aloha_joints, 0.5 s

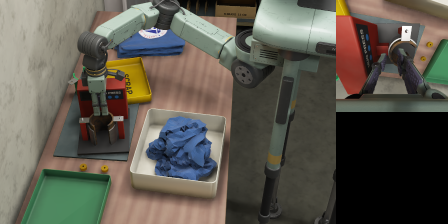R joints 22 102 -77 97 -76 101 -122, 671 237 131, 0 1 -100, -34 94 1, 28. Torso joints 500. Base. Camera 31 1442 1354, 24 -69 -68, -95 -30 -2
[0.388, 1.789, -1.344, 1.695, -1.321, 1.757, -2.135, 0.23, 0.500, 0.000, 0.000, 0.000]

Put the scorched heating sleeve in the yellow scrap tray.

[0.397, 1.762, -1.371, 1.721, -1.348, 1.730, -2.129, 0.23, 0.500, 0.000, 0.000, 0.000]
